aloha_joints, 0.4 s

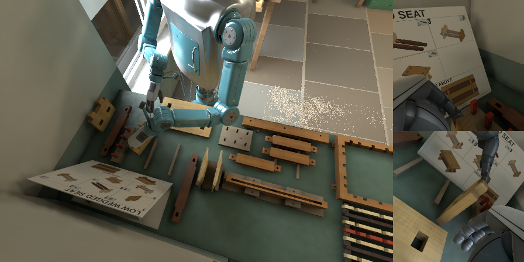R joints 33 11 -66 117 -1 -89 48, 378 45 67, 7 4 -100, 92 39 8, 60, tips 15 9 125, 21 84 126, 4 84 125. L joints 27 21 -17 106 27 -68 56, 568 157 127, 18 -59 -78, -95 -32 2, 13, tips 17 -28 124, 16 -66 125, 6 -45 63. Torso joints 321. Base. Camera 531 613 860, -24 -37 -90, -77 63 -5
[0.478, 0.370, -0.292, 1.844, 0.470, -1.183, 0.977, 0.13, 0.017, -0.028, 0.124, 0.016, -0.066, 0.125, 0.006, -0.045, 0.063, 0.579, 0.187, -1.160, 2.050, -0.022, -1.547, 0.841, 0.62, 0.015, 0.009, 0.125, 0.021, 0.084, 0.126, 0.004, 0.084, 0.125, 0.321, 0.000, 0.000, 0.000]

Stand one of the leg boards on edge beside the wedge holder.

[0.479, 0.370, -0.292, 1.844, 0.471, -1.187, 0.978, 0.14, 0.017, -0.026, 0.124, 0.016, -0.067, 0.125, 0.006, -0.045, 0.063, 0.579, 0.187, -1.160, 2.050, -0.022, -1.547, 0.841, 0.63, 0.015, 0.010, 0.124, 0.021, 0.084, 0.126, 0.004, 0.084, 0.125, 0.321, 0.000, 0.000, 0.000]
